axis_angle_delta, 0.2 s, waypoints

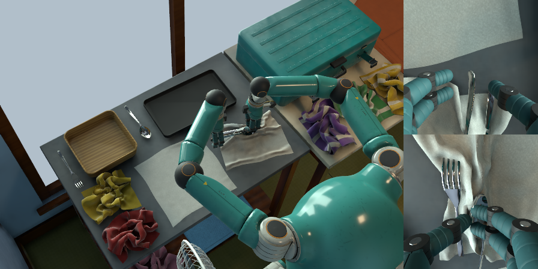R 558 -36 836, 0 7 -100, -97 25 2, 0, tips 0 -8 145, 12 8 146, -12 6 147. L 586 106 828, -5 0 -100, 96 -29 -5, 41, tips 0 30 145, 12 -29 146, -12 -28 147. Base. Camera -211 707 2466, 43 -29 -85, -53 -85 2

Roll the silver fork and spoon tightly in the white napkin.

right position: 0.0 0.1 0.1; rotation: 0.62 -0.33 -0.71 0.7; thumb: 0.0 1.4 -0.7; index: 0.0 -1.0 -0.5; middle: 0.0 -1.2 -0.6
left position: 0.1 0.1 -0.1; rotation: 0.62 -0.33 -0.71 1.4; gripper: 4.1; thumb: 0.0 0.1 0.1; index: 0.0 0.0 0.0; middle: 0.0 0.0 0.0
base: 0.0 0.0 0.0
